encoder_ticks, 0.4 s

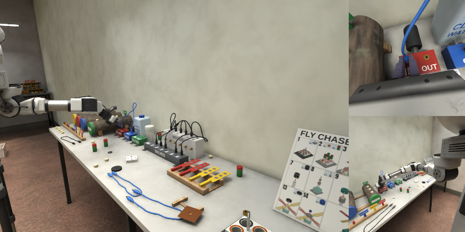R joints 26 86 -104 95 37 -66 85, 890 186 67, 72 -1 -69, 0 -100 1, 13. Torso joints 618. Base. Camera 195 -1397 504, 59 77 -22, 79 -62 -4
2346,3027,867,3125,2470,1292,3016,13,618,0,0,2048

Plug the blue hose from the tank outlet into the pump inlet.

2331,3015,848,3090,2497,1310,3005,0,616,0,0,2048
